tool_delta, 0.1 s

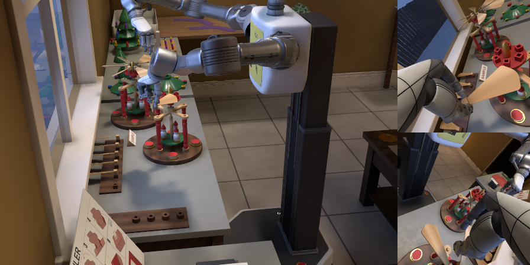R -241 663 2069, -1 100 2, 52 2 -85, 14, tips 15 30 135, 16 72 136, 7 47 80, -11 44 71. L -183 727 1621, 4 100 3, 69 0 -73, 2, tips 16 -38 134, 17 -63 135, 7 -49 68, -11 -47 60. Base. Camera 1015, -1 47 89, 100 2 0

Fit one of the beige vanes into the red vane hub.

R500500500500500500499t500500500i500500500m500500500r500500499 L518493493499501520498t499489496i502511496m500501500r500501500 B500500500
